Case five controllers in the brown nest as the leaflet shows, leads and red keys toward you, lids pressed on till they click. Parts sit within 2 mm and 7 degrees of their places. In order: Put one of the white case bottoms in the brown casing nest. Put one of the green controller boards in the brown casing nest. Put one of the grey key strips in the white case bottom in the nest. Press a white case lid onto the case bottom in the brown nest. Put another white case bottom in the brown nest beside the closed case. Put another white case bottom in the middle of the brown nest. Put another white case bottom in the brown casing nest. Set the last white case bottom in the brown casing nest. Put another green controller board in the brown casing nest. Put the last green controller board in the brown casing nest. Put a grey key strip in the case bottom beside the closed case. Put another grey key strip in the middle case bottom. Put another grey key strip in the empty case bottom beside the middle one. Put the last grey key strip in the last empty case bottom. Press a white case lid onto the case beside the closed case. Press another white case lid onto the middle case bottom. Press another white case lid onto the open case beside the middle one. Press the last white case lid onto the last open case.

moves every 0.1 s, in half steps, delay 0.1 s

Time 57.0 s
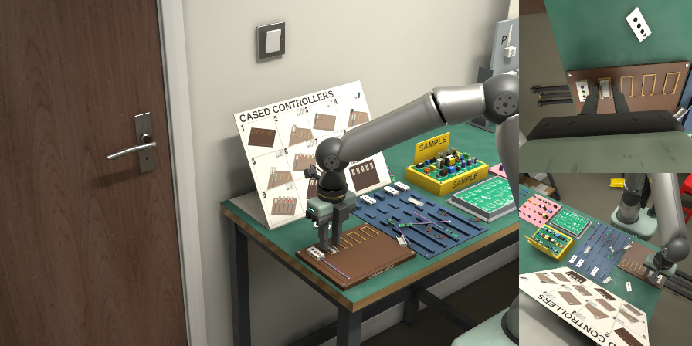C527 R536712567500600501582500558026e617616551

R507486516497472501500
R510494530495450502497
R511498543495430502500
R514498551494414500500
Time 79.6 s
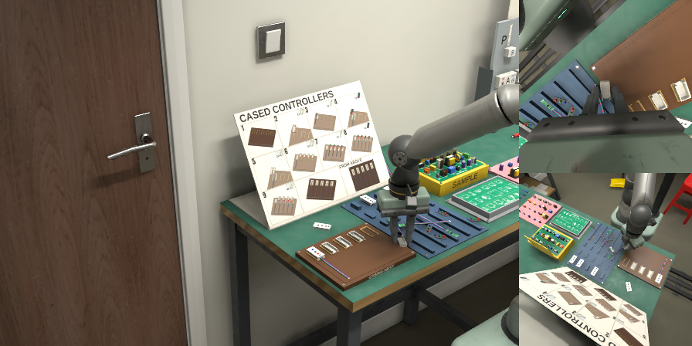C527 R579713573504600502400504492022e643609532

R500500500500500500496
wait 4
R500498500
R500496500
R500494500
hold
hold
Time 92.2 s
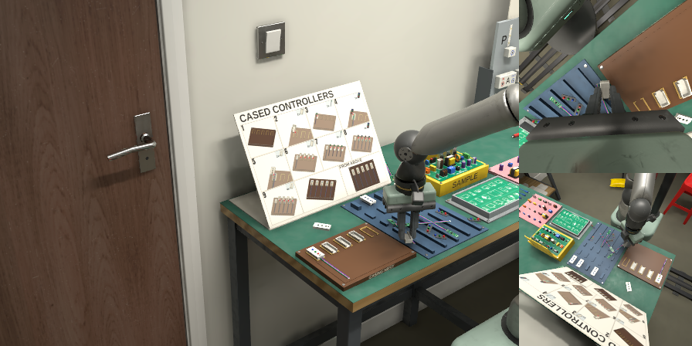C527 R582710573504600502400504493016e646608528

R491488505499536502500
R483496510499560502500
R477500515499580502500
R473500515499594502500
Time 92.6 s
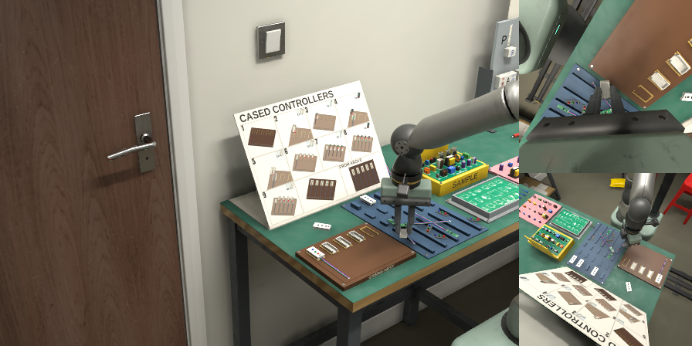C527 R580707574504600501402503519016e645608529

R472498517501602503500
R472500517502604501500
R473500515502604501500
R472500517501604503500
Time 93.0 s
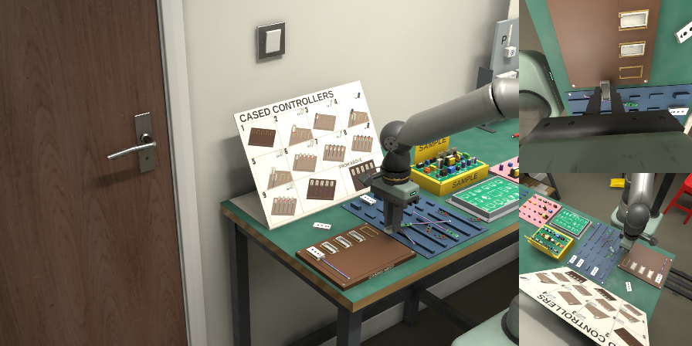C527 R573707578502600499450502587016e641609535

R472500517501604503500
R472500517502604501500
R472500517502604501500
R472498517502600501500
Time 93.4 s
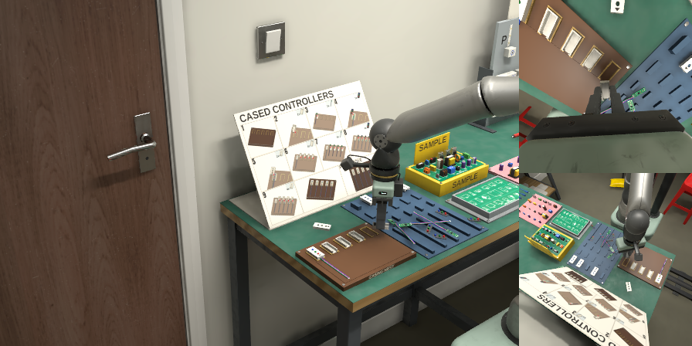C527 R566707582500600499528500596016e637610540

R475500514500588500500
R483504510500572500500e487504523
R489510506502544501500
R494512504500520500500
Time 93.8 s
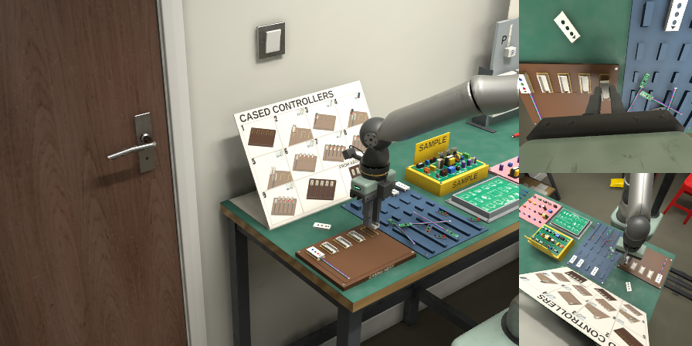C527 R562708585500600500578500562016e633611544

R497512501500506500500
R500508500500502500500
R501504498
hold
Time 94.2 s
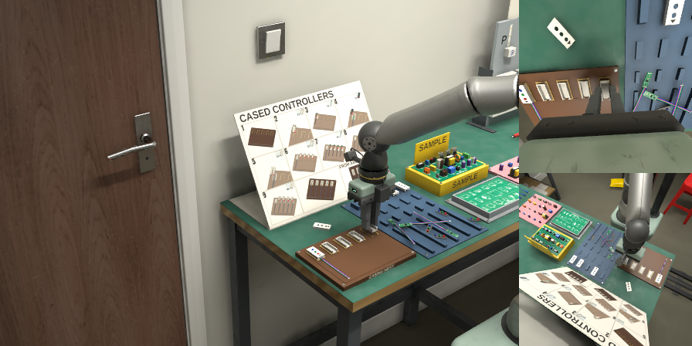C527 R561710585500600500581500558016e632611546

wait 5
R500502500
R500504500
R500506500
R500508500
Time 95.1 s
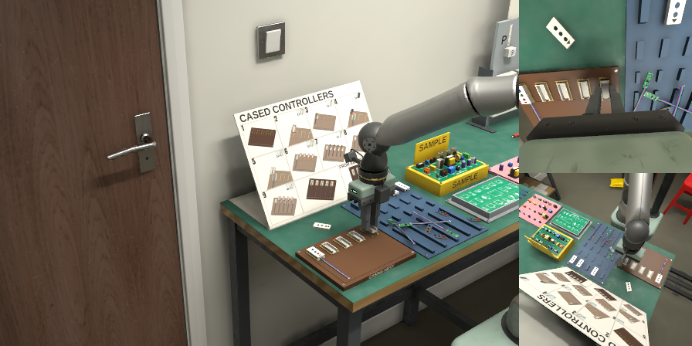C527 R561710585500600500581500558016e632611546

R500508500
R500506500
R500504500
hold
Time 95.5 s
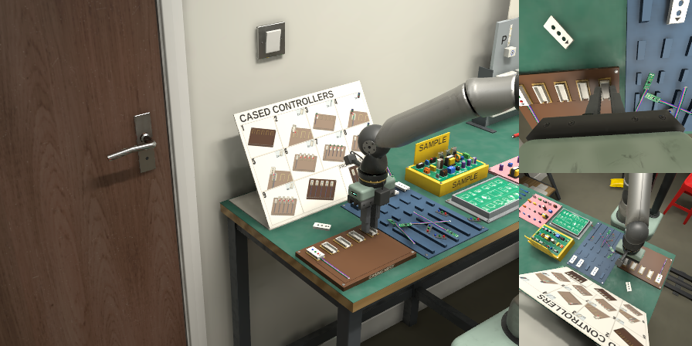C527 R561712585500600500581500558016e632611547

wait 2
R500496500
R500492500
R500490500
R500490500
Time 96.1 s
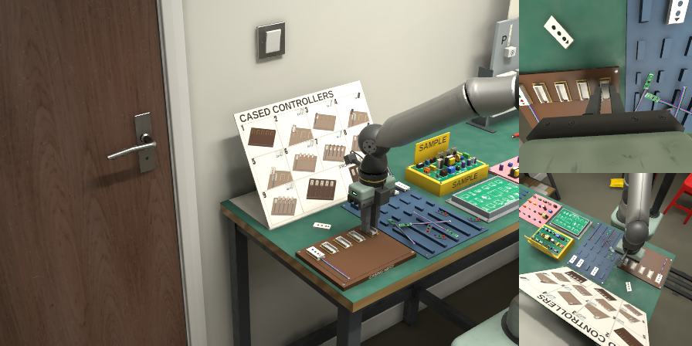C527 R561712585500600500581500558016e632611546

hold
R500498500
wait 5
R500502500
R500504500
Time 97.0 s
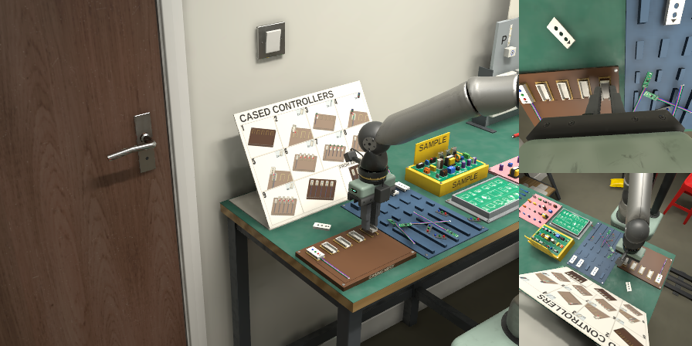C527 R561710585500600500581500558016e632611546

R500506500
R500508500
R500508500
R500506500
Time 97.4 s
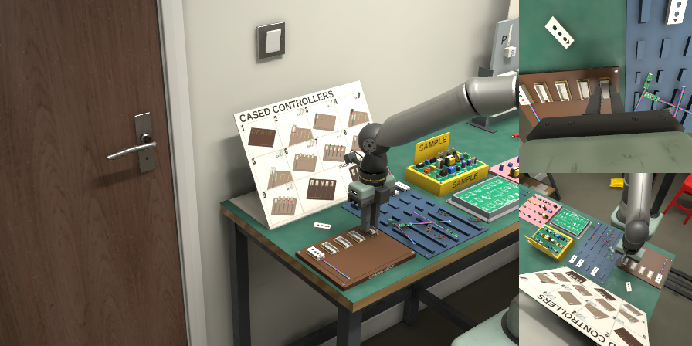C527 R561711585500600500581500558016e632611546

R500504500
hold
hold
hold
R500496500
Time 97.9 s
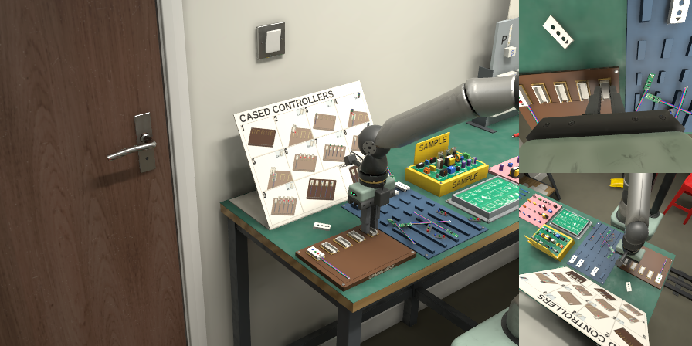C527 R561712585500600500581500558016e632611547

R500492500
R500490500
R500490500
hold
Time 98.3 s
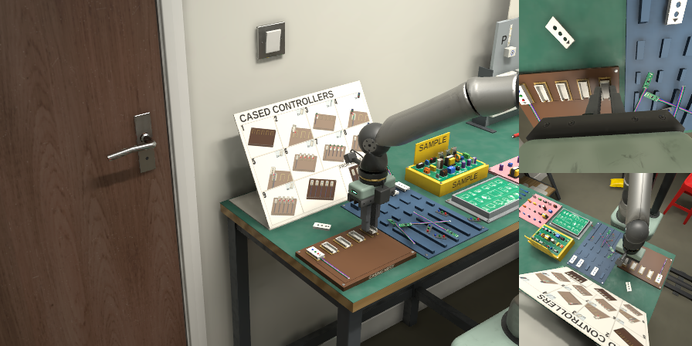C527 R561711585500600500581500558016e632611546

R500498500
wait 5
R500502500
R500504500
R500506500
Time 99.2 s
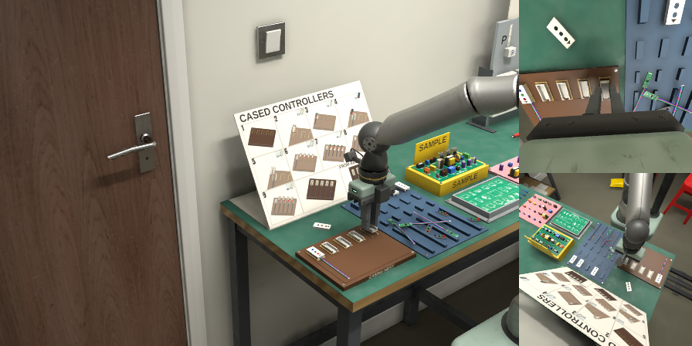C527 R561710585500600500581500558016e632611546

R500508500
R500508500
R500506500
R500504500
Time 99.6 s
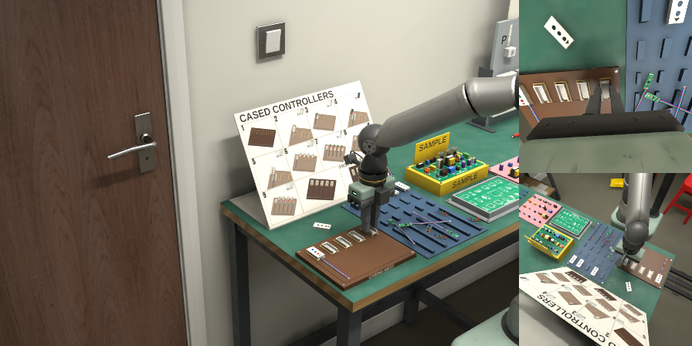C527 R561712585500600500581500558016e632611547

hold
hold
hold
R500496500
R500492500
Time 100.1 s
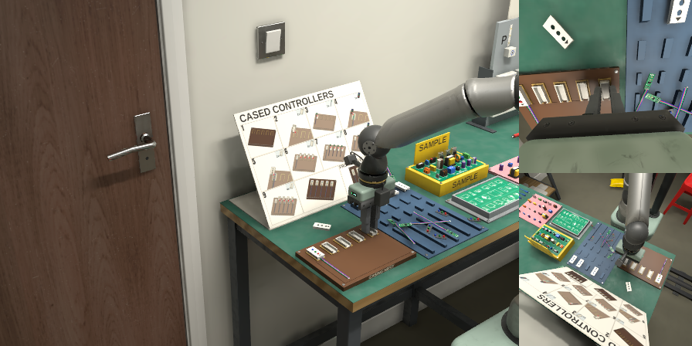C527 R561712585500600500581500558016e632611547

R500490500
R500490500
hold
hold
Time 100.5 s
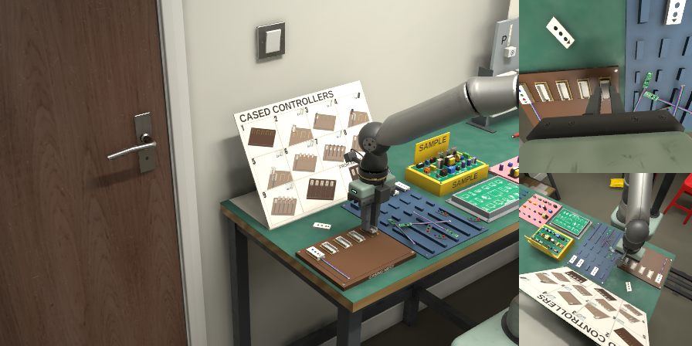C527 R561710585500600500581500558016e632611546

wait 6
R500502500500502500500
R500506500
R500510500
R500508500
